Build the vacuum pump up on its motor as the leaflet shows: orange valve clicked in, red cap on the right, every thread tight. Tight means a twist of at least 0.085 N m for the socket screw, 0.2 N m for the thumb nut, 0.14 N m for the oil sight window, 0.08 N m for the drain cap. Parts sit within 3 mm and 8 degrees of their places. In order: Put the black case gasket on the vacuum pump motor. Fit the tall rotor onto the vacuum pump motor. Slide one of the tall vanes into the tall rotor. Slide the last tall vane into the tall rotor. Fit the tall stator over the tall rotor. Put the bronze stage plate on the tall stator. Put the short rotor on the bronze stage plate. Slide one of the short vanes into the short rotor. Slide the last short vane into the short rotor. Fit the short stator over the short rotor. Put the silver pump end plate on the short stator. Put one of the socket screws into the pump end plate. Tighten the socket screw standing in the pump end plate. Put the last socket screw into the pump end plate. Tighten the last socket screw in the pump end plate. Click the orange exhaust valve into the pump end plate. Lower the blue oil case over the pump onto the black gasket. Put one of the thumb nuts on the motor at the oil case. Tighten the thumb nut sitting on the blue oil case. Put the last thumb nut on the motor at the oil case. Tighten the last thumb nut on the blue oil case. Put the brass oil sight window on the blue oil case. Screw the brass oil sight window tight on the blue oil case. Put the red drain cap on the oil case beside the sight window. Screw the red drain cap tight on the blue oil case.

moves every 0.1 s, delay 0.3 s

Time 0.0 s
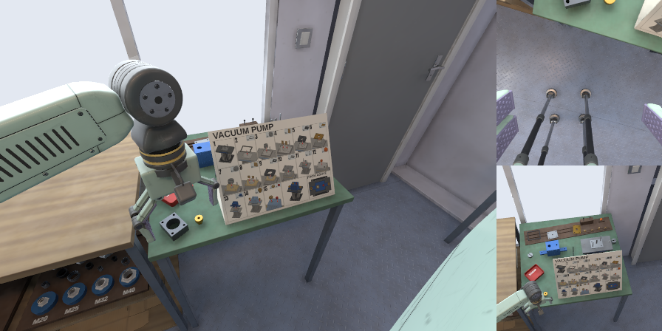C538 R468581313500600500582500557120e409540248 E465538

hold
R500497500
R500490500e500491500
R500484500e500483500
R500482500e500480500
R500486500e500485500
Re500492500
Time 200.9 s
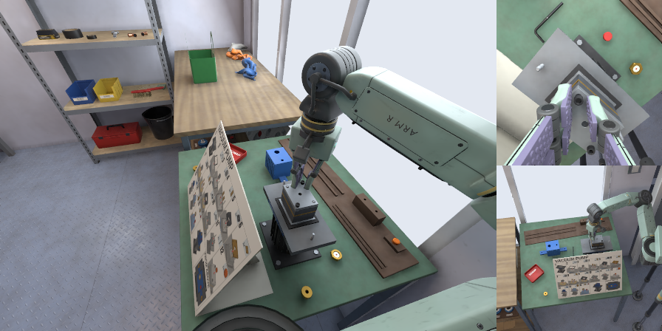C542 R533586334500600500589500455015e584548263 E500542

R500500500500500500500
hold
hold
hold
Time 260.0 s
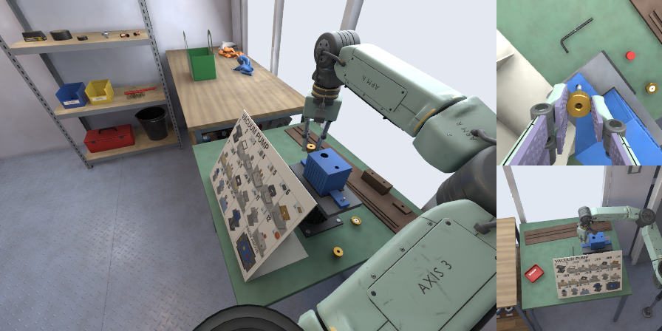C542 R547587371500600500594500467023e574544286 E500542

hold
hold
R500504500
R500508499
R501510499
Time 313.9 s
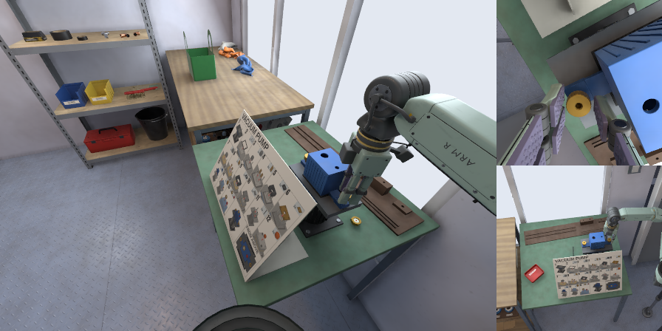C542 R561594332500600500500500600031e587552247 E500542

R500500500500440500500e500500500
R500500500500440500500e500501500
R500500500500441500500e500501500
R500499500500440500500e500499499
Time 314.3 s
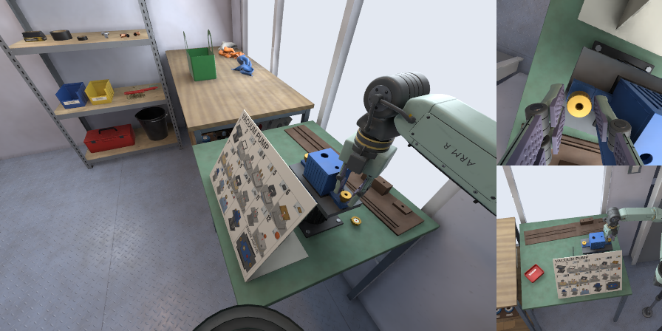C542 R561595332500600500425500566031e587552247 E500542

R500500500500440500500e500498499
R500500500500440500500e501503501
R500500500500440500500e500500500
R500500500500440500500e500501500
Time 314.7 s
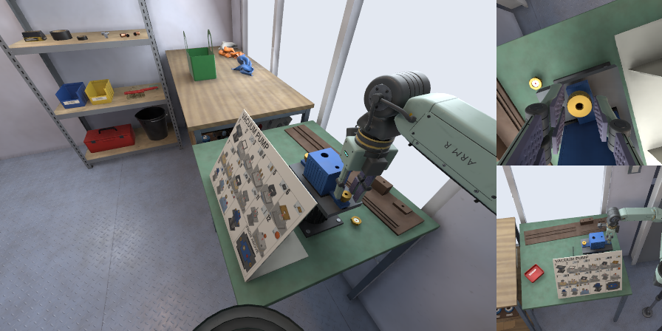C542 R561594332500600500401500487031e587551247 E500542

R500500500500442500500e499496499
R500500500500441500500
R500499500500441500500e499498501
R500500500499441500500e500500501
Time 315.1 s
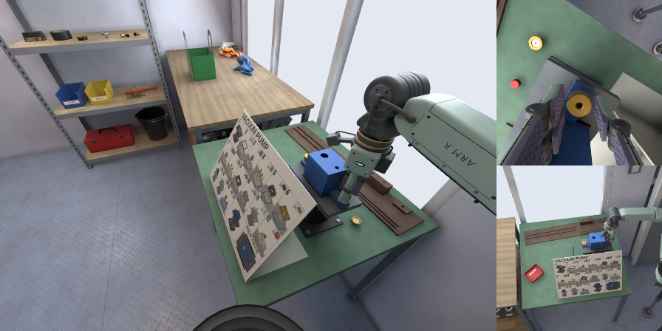C542 R561594332500600500445500416031e587552247 E500542

R500500500500441500500e498495500
R500500501500440500500e500501501
R500500500500443500469e498494499
R500500501500463500500
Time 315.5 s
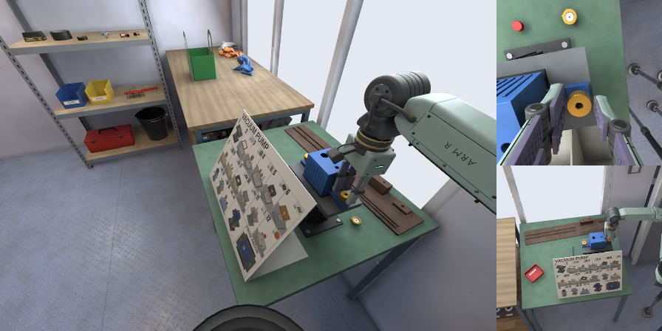C542 R561594332500600500527500404031e587552247 E500542

R500500500500485500500e498494499
R500500500
hold
hold
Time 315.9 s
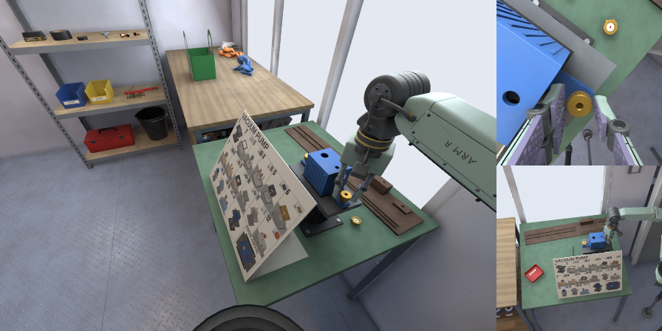C542 R561594332500600500585500447027e586550247 E500542

hold
hold
R500500500500504500500
R500500500500524500500
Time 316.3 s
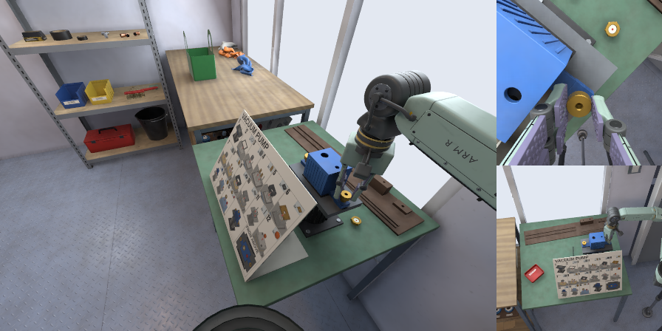C542 R561594332500600500586500449024e586549246 E500542

R500500500500546500500
R500500500500557500500
R499500500500560500500e496489497
R499500500500560500500e498494499
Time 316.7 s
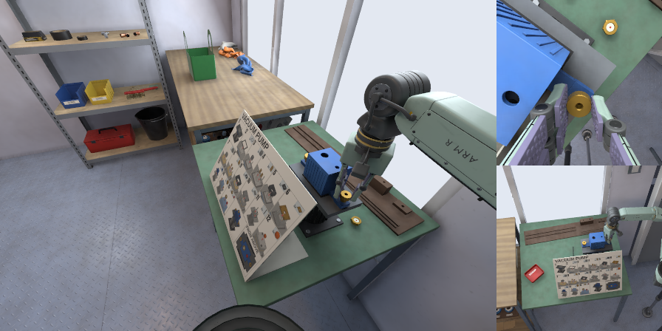C542 R561594332500600500579500438024e586548246 E500542

R499500501500559500500e501502501
R499500501500559500500e499498500
R499500501500559500500e500501501
R499500501500560500500e499497500
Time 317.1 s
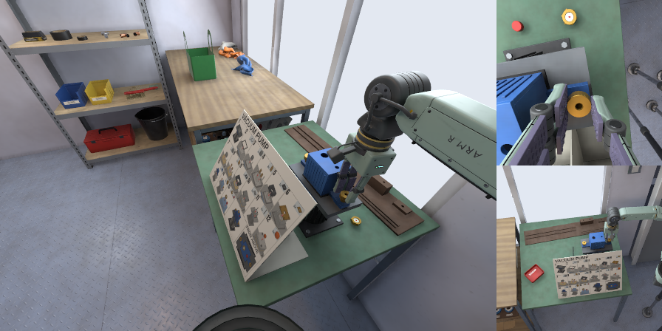C542 R561594332500600500506500400024e584543245 E500542

R499500501500561500500e501501501
R499500501500559500500e501502501
R499500501500560500500e501502501
R499500502500560500500e500500501
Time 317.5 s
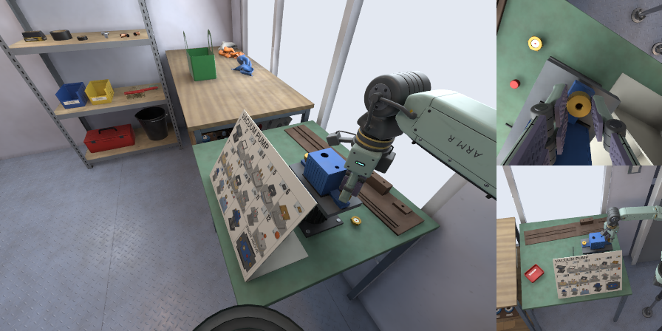C542 R561594332500600500429500430024e584543245 E500542

R500500502500561500500e500500501
R500500502500561500500e501503501
R500500502500559499500e500499500
R500500502500559499500e500500502
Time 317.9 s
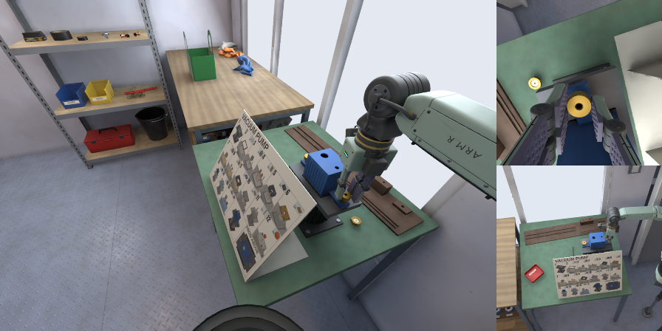C542 R561595332500600500400500507024e584543245 E500542

R500500501500560499500e499497500
R500500501500559499500e500500500
R500500501500561499500e499498500
R501500501500560500500e501503502
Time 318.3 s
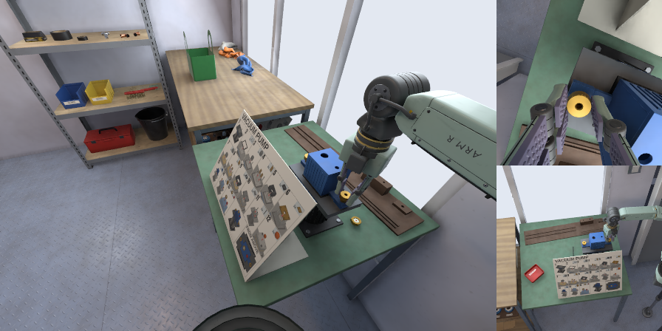C542 R561595332500600500441500581024e584543245 E500542

R501500501500559500500e499497500
R501500501500559500500e499498501
R500500501500555500500e499497500
R500500501500537500500
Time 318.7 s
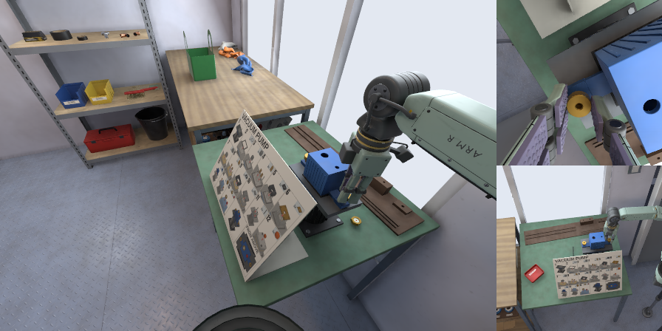C542 R561594332500600500522500598024e584543245 E500542

R500500500500515500510
R500500500500503500507
hold
hold
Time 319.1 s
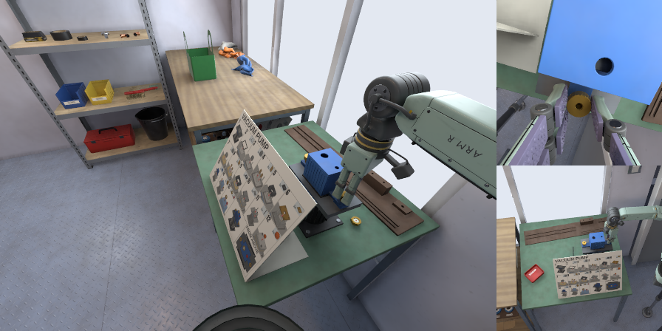C542 R561595332500600500581500559024e583542244 E500542

hold
hold
R500500500500476500500
R500500500500452500500
R501500500500441500500e509525506
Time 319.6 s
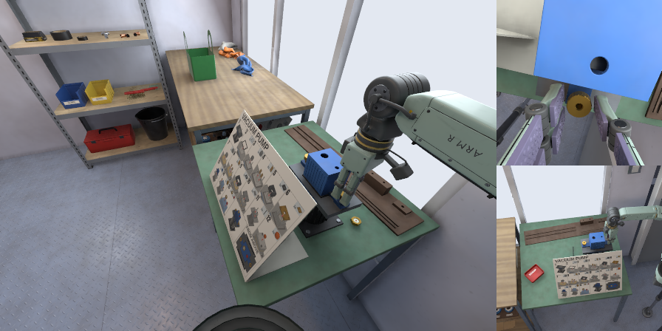C542 R561595332500600500583500556031e583542244 E500542

R501500500500441499500
R500500500500440499500e505516504
R499500499500441500500e501504501
R500500500500440500500
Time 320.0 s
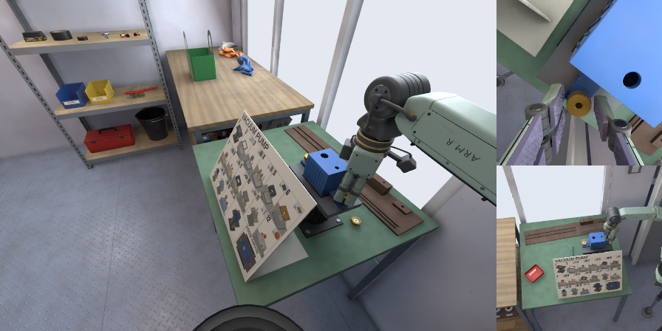C542 R561595332500600500542500591031e586548246 E500542

R501500500500441500500e500499499
R500501500500441500500e500500500
R500500499500441500500e498494498
R500500500500441500500
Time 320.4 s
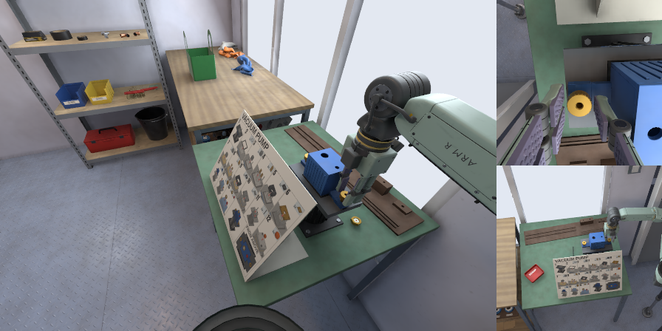C542 R561594332500600500459500591031e587552247 E500542

R501500500500440500500e499497500
R500500500500440500500
R500500500500441500500e499496499
R499500500500440500500e500500500
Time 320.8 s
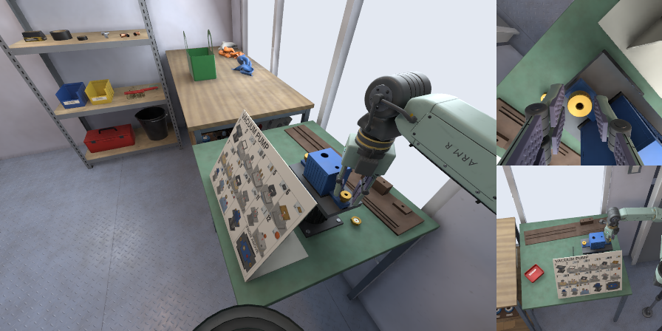C542 R562594332500600500404500530031e587552247 E500542

R500499500500441500500e499497500
R500500500500440500500e500501502
R501500500500440500500e499497500
R500500500500441500500e500500500
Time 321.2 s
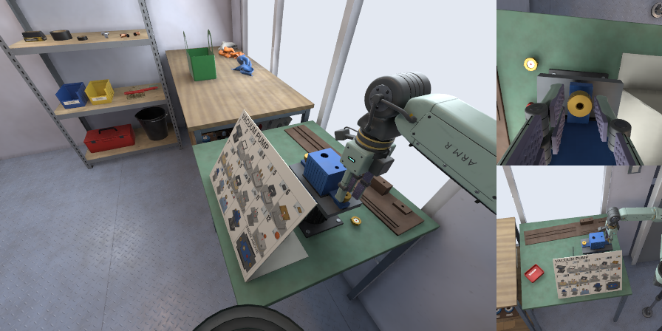C542 R562594332500600500415500448031e587552247 E500542

R500500500500441500500e499497500
R499500500500440500500e500500501
R500500500500439500500e501503502
R500500501500439500500e500501501
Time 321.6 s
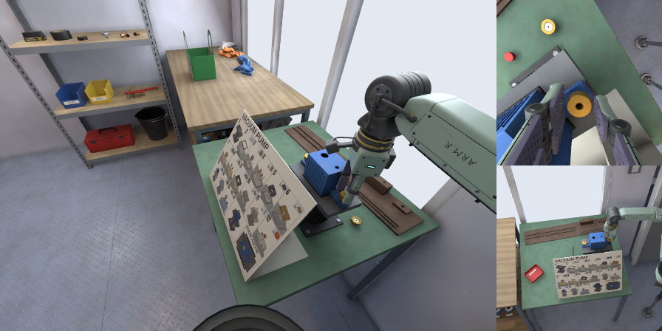C542 R562594332500600500484500401031e587551247 E500542

R500500501500443500469
R500500500500464500500
hold
hold
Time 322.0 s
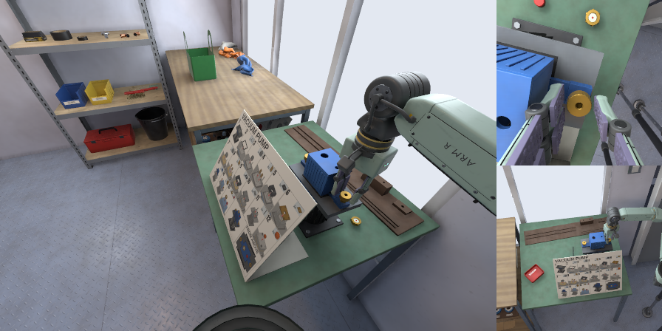C542 R561594332500600500565500424031e587552247 E500542

R500500500500500500500
hold
R500500500500504500500
R499500500500524500500e497488497
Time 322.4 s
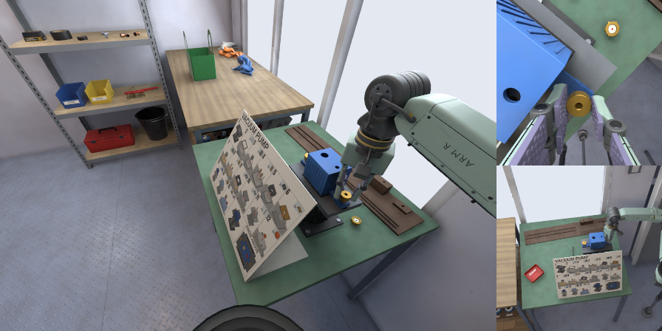C542 R562594332500600500586500449024e587554248 E500542

R499500500500546500500
R499500500500558500500
R499500500500558500500
R499500501500559500500
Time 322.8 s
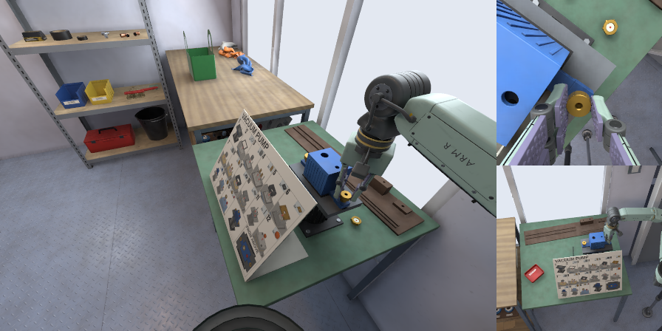C542 R562594332500600500579500438024e587552247 E500542

R499500501500560500500e496490498
R499500501500561500500e499498500
R499500501500560500500e501502501
R499500501500560500500e500500501
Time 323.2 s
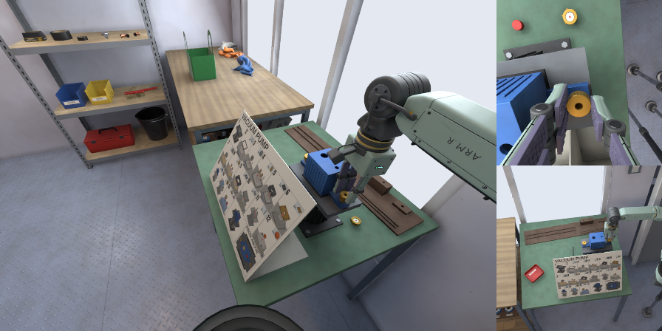C542 R561595332500600500508500400024e584544245 E500542

R499500501500560500500e500500501
R500500502500560500500e501503501
R500500502500559500500e500499500
R500500502501560500500e500501502
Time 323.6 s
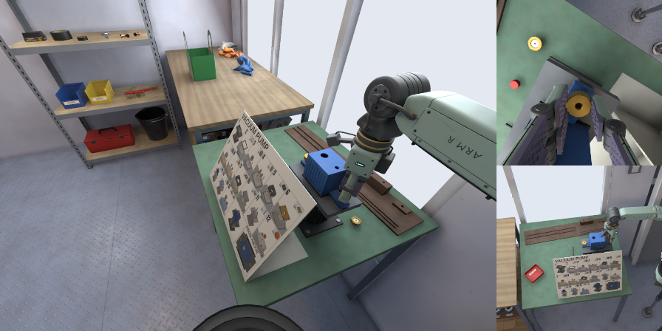C542 R561595332500600500429500430024e584543244 E500542

R500500502501560500500e500500500
R500500502501560500500e502505500
R500500502500559500500e499498500
R500500502500560500500e500500501
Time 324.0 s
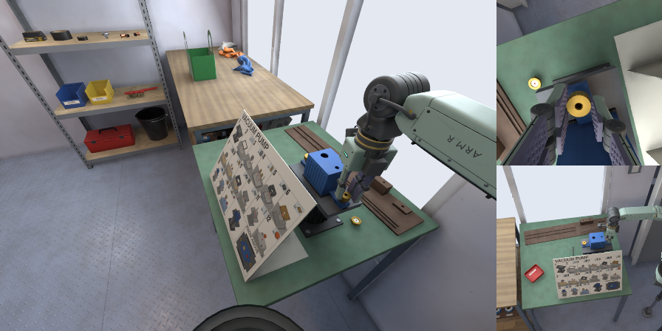C542 R561595332500600500400500507024e584543245 E500542

R501500501500559499500e499497500
R501500501500559499500e501501501
R501500501500560499500e500500501
R501500501500560499500e501502501
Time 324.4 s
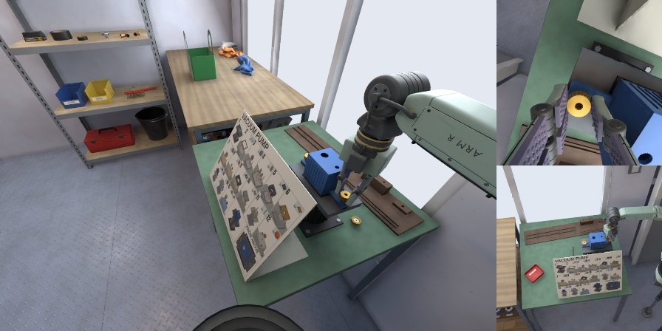C542 R561594332500600500441500581024e584543245 E500542

R501500501500560499500
R501500501500560500500e499498500
R501500500500555500500e499498500
R501500500500536500500
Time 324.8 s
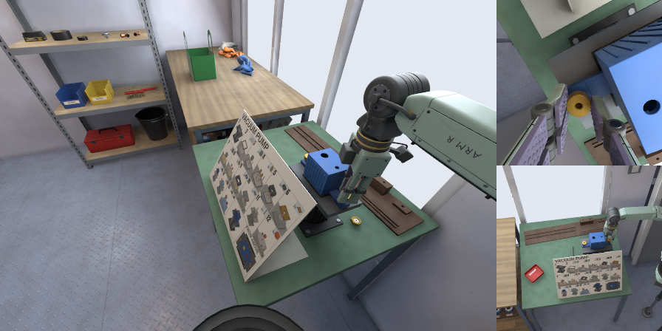C542 R561595332500600500521500598024e584543245 E500542

R500500500500515500510
R500500500500503500507
hold
hold
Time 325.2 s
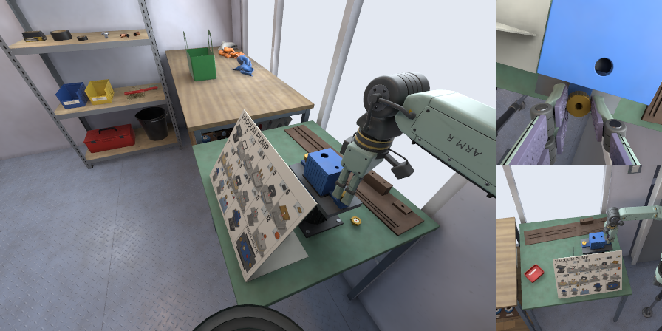C542 R561595332500600500581500558024e583541244 E500542

hold
hold
R500500500500476500500
R500500500500453500500
R500500500500442500500e509525506
